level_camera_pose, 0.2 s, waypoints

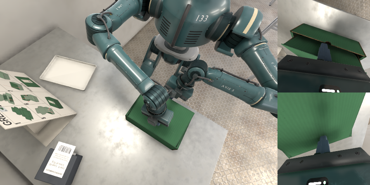R 118 555 126, 21 97 -14, 82 -26 -51, 0. L 173 565 241, -29 95 -15, 83 17 -52, 0. Base. Camera 670, 6 90 43, 100 -6 0
R530639282521597486582474449000 L543641310471595485583517448000 B500500500

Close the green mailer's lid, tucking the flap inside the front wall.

R530641282521597487582475449000 L546638313474596486584515448000
